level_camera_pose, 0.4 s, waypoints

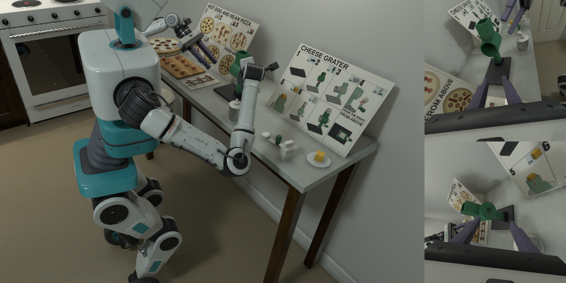R 163 583 1171, 4 52 85, 26 82 -51, 85. L 25 618 1389, 70 59 -40, -59 18 -79, 39. Base. Camera 737, 3 61 79, 100 -5 0
R541646543504552585526582449085 L506654597570559460441518421039 B500500500

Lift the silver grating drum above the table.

R537647534512562578562556445085
